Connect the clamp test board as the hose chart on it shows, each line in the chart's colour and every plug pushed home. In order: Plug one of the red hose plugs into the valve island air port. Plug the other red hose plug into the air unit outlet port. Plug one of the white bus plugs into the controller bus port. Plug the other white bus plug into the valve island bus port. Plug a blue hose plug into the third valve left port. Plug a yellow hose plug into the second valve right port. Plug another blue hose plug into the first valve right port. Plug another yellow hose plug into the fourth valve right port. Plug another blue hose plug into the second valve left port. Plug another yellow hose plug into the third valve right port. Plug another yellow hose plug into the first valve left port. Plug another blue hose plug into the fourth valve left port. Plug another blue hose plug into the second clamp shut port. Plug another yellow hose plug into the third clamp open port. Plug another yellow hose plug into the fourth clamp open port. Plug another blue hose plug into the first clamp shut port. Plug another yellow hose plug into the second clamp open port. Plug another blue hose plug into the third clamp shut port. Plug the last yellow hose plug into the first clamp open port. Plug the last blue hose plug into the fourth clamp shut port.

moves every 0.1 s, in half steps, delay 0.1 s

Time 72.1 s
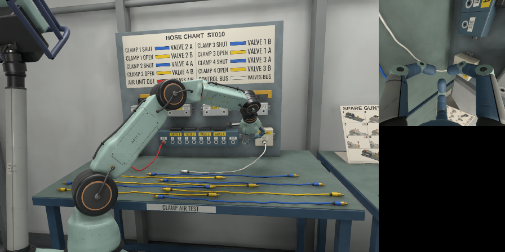C511 R566578548514576563555441559025t500480632i517510632m482511632e480517470

R424514493488464509500
R425514491488462509500
R427516492486462508500
R426516494486462508500
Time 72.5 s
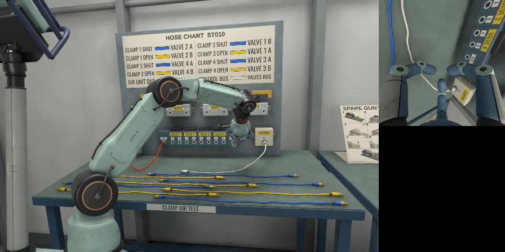C511 R549581547494582557540450577025t500480632i517510632m482511632e477515471

R426516494488464509500
R426516494488464509500
R426514494486464508500
R426514494486464508500
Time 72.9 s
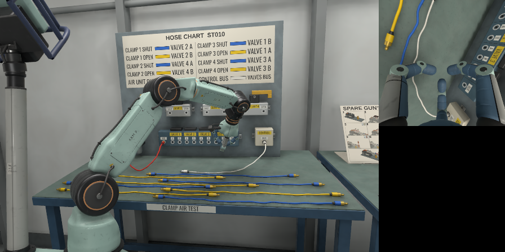C511 R532584545475586545519459589025t500480632i517510632m482511632e475514473

R426516494488464509500
R424516493489464507500
R426516494487464506500
R423518495486464508500
